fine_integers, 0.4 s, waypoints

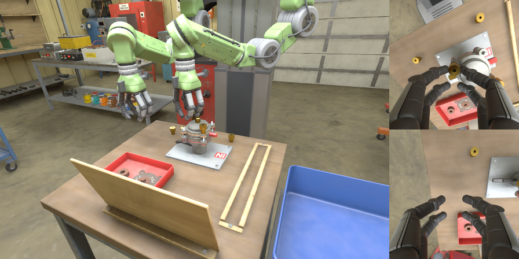R 450 -218 946, 0 1 -100, 0 100 1, 32, tips 18 -24 147, 18 24 147, -18 24 147, -18 -24 147. L 393 -41 956, 0 0 -100, 43 90 0, 19, tips 18 18 146, 18 -18 147, -18 -14 146, -18 14 146. Base. Camera 973 296 1251, -77 -42 -47, -45 89 -5
45012,-21799,94620,-7,-31400,-86,3179,1830,-2373,14674,1842,2406,14660,-1842,2352,14661,-1842,-2355,14659,39285,-4102,95562,-6883,-30621,-36,1927,1844,1770,14635,1842,-1757,14655,-1842,-1449,14627,-1842,1436,14629,0,0,0

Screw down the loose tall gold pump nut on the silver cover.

45019,-21807,94617,-8,-31401,-82,3130,1829,-2394,14663,1842,2369,14651,-1842,2335,14624,-1842,-2336,14623,38176,-5060,95569,-18939,-25069,-33,97,1848,109,13901,1842,617,13500,-1842,791,13637,-1842,-804,13639,0,1,-1
